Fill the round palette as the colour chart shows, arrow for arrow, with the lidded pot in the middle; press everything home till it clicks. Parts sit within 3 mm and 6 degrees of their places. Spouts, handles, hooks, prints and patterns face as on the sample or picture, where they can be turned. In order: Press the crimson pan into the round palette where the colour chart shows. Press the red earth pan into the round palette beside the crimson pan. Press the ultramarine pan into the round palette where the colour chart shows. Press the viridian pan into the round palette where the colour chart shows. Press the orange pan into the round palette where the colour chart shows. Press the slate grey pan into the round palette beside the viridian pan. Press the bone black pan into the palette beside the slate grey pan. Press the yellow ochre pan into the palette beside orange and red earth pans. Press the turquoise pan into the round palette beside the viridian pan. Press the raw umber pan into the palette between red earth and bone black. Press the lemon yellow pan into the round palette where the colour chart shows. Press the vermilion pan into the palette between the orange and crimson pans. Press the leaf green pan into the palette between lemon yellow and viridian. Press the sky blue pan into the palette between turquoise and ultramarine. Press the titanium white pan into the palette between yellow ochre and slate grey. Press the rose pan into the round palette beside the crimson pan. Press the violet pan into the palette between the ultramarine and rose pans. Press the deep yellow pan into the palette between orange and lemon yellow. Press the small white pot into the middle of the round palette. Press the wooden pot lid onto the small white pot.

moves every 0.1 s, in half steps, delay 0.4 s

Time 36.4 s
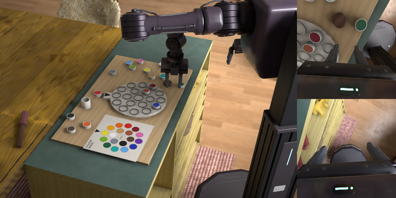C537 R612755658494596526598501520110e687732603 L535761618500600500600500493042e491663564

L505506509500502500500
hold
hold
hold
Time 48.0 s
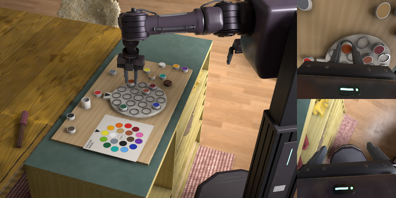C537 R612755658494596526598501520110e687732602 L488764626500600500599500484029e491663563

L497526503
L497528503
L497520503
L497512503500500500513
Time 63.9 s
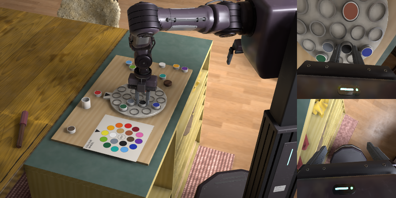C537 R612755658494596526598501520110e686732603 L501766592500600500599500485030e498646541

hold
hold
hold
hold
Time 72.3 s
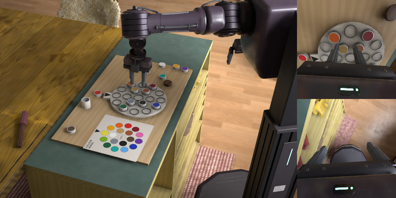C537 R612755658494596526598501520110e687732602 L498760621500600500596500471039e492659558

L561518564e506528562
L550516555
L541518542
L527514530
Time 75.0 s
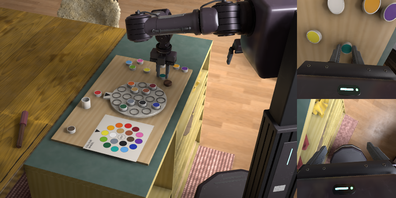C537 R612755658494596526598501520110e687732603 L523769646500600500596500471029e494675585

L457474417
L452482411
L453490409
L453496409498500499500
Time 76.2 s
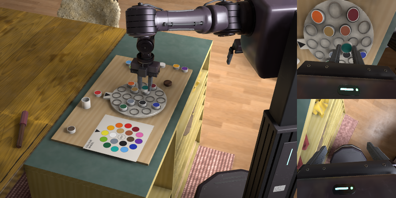C537 R612755658494596526598501520110e687732602 L502756601500600500596500471030e497647542

L485520477
L492512491
L496506499
hold
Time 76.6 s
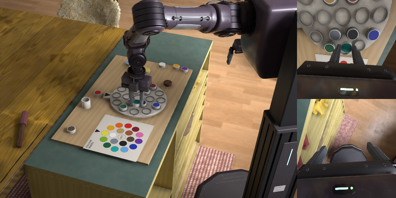C537 R612755658494596526598501520110e687732602 L494761584500600500596500471030e502640535

hold
L496508499
L495512496
L495516496
L496518499
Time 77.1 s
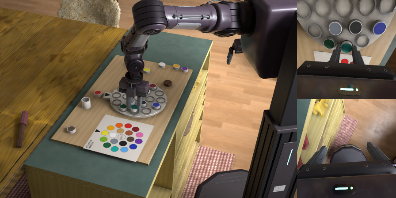C537 R612755658494596526598501520110e687732602 L493763580500600500596500471030e502640535

L496520502
L497522503
L496524502
hold
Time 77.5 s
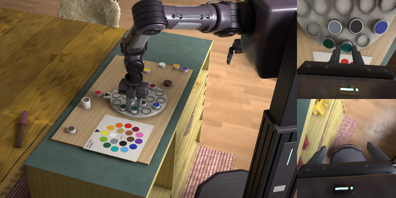C537 R612755658494596526598501520110e687732602 L492765579500600500596500471030e502640535

L496518502
L497510500500500500510
L497506500500500500509
L496504502
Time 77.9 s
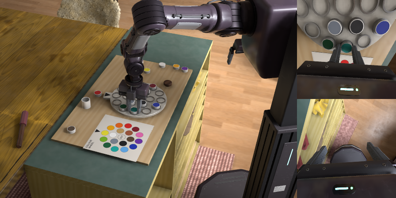C537 R613755658493596526598501520110e687731603 L492766579500600500596500471030e501641536

hold
hold
hold
hold
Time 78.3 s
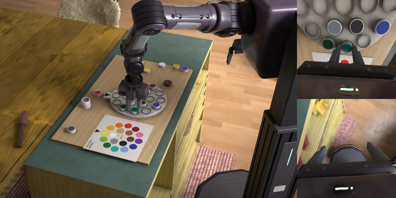C537 R612755658494596526598501520110e686732603 L492766579500600500596500471040e501641536

hold
hold
L497490500
L493476499498500499503e524478468
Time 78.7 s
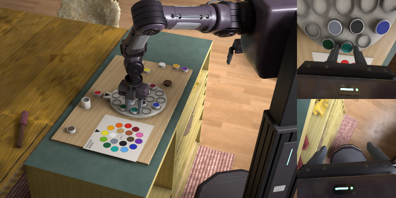C537 R612755658494596526598501520110e687732602 L492766579500600500596500471039e501640536

L475474492498498499500
L453480484500496500500
L425488471500496500500
L403496463500496500500
L396504460500496500500
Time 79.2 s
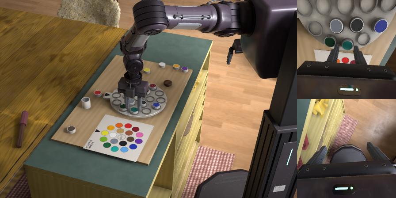C537 R612755658494596526598501520110e687732602 L490761579500600500596500471039e503639533

L396510460500496500500
L396512460500496500500
L397514461500496500500
L396516460499496502500
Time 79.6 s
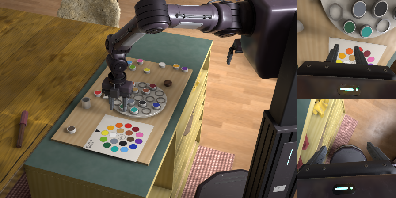C537 R612755658494596526598501520110e687732602 L474759572500600500597500474042e504637533

L397518461499496502500
L410516467500496500500
L427514473499496502500
L447510482499496502500
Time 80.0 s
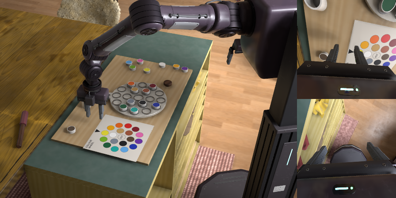C537 R612755658494596526598501520110e687732602 L450761561500600500597500478042e498643540

L468508489
hold
L493504499
hold
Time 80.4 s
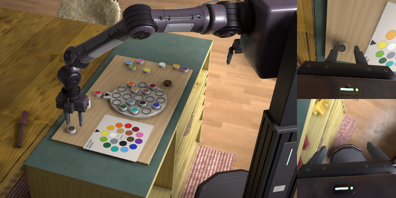C537 R612755658494596526598501520110e687732602 L434764555501600500598500480042e494652548

hold
L493504502
hold
L494512501
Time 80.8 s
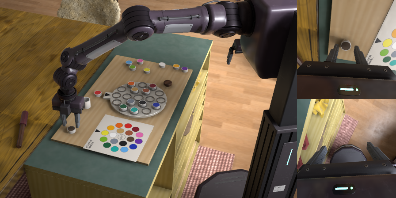C537 R612755658494596526598501520110e687732602 L433764554500600500598500481042e494652549

L493524499
L492528501
L493524502
L494518501500500500482
L496512499
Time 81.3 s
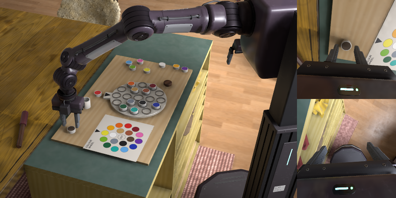C537 R612755658494596526598501520110e687732602 L433765554500600500598500481042e494654550

L497508500
L496506502
hold
hold
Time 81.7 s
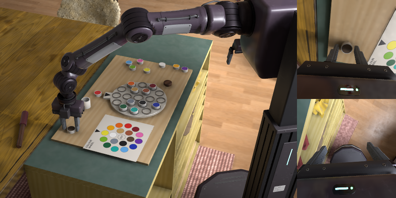C537 R612755658494596526598501520110e687732602 L432769554500600500598500481042e493656551

hold
hold
L494504501500500500490
hold
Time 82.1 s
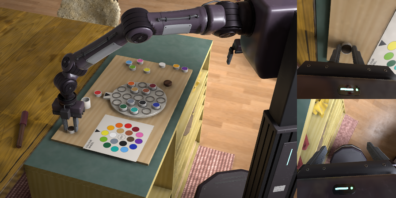C537 R612755658494596526598501520110e687732602 L432769554500600500598500481030e493656551

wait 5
L494492501
L499478502
L515472510
L533474523e522452445
L555476538
L572478547
L578480550
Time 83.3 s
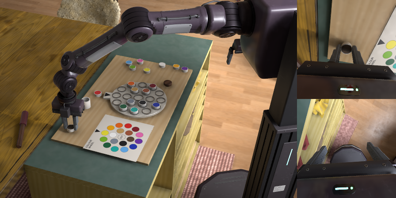C537 R612755658494596526598501520110e687732602 L433766554500600500598500481030e494654550

L579482552
L579486552
L579490552
L579494552
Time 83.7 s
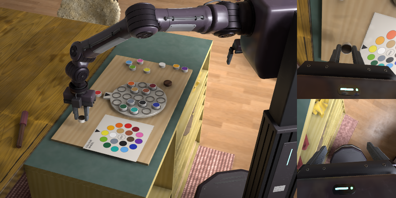C537 R612755658494596526598501520110e687732602 L445760561499600500598501481030e498645541

L580496551
L580498551
L579502552e510498485
L579508552e505502491
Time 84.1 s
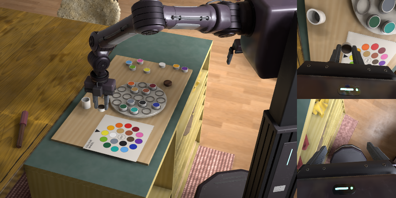C537 R612755658494596526598501520110e687732602 L465755575499600500598501481030e502639535

L580512551e500508497
L580516551
L577522551
L565528544
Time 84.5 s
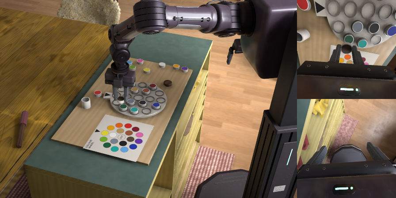C537 R612755658494596526598501520110e687732602 L483754586499600500598501481030e502641535

L551530535
L533530523
L518526513
L508516506
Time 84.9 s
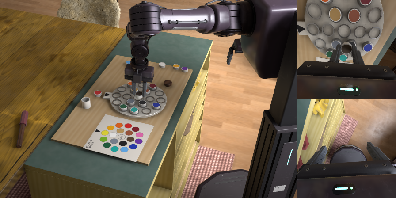C537 R612755658494596526598501520110e687732602 L501758597500600500598500481030e498646541

hold
L496504502
hold
hold
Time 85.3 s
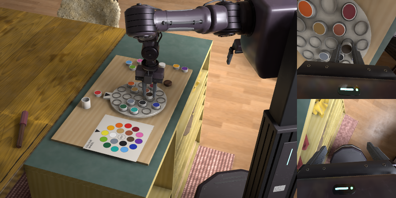C537 R612755658494596526598501520110e687732602 L508762601500600500598500481030e495650545

L497510503
L497514503
L497516503
L497518503
L499522502
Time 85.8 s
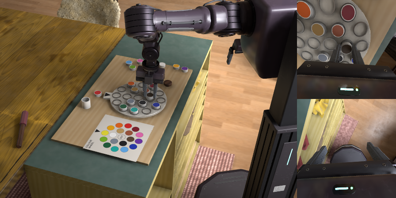C537 R612755658494596526598501520110e687732602 L508763602500600500598500481030e495650546

L497524500
L496526502
hold
L496518502
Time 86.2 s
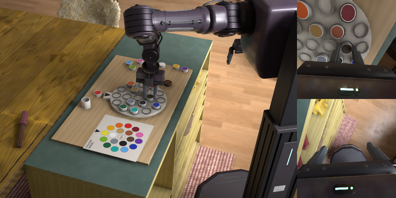C537 R612755658494596526598501520110e687732602 L509765602500600500598500481030e495651547

L496510502498500499512
L496508502
L496506502
L497504500
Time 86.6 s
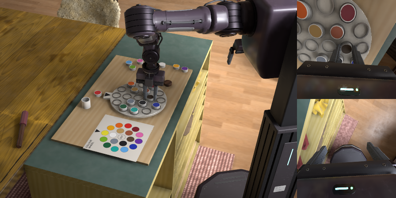C537 R612755658494596526598501520110e686732603 L509766602500600500598500481030e494651548

hold
hold
hold
hold
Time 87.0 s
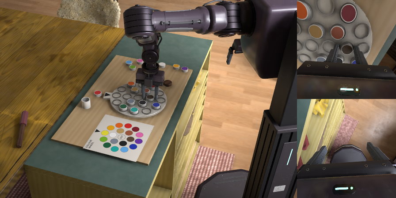C537 R612755658494596526598501520110e686732603 L508766602500600500598500481042e494651548

hold
L497490503
L498478506
L496478523
L494486545
